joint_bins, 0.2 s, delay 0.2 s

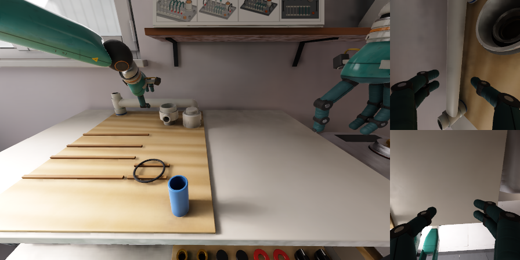R joints 74 77 -64 109 -91 85 -41, 441 -308 141, 0 -2 -100, -2 -100 2, 70, tips 0 -44 146, 12 43 147, -12 43 147. L joints 87 42 -87 60 -131 39 -116, 762 202 110, 74 1 -67, -67 1 -74, 59, tips 0 38 145, 12 -38 146, -12 -38 146. Torso joints 472. Base. Head 0 30. Camera 198 0 268, 87 0 -50, 0 -100 0

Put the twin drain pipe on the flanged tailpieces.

128 128 128 128 128 128 128 141 128 128 128 128 128 128 128 128 128 128 128 128 128 129 128 127 121 128 128 128 128 128 128 128 128 128 128 128 128 128 128 128
